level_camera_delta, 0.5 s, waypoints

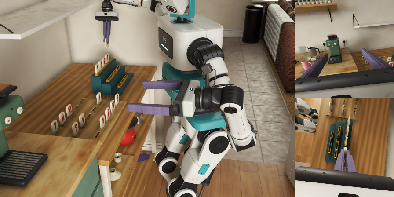R -262 505 1785, -7 94 -34, -98 0 20, 7. L -35 394 803, -95 7 29, 29 -5 96, 128. Base. Camera 760, -1 45 89, 100 3 0

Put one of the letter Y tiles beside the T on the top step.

R504561548501500499493 L500500500 B500500500
